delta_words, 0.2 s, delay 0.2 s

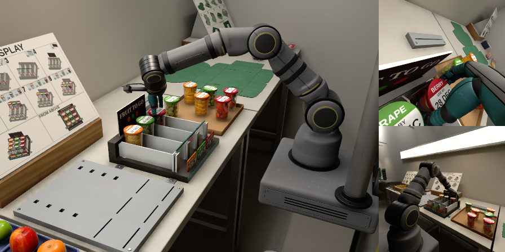R -100 510 1110, 3 100 2, 6 -2 100, 65, tips 12 0 104, 18 78 105, 3 78 105. Base. Camera 1401, 1 45 89, 100 -2 0

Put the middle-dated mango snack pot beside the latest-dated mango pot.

R right 8 up 40 away 23 tipaway 0 open 1t500501500i499501500m500500500
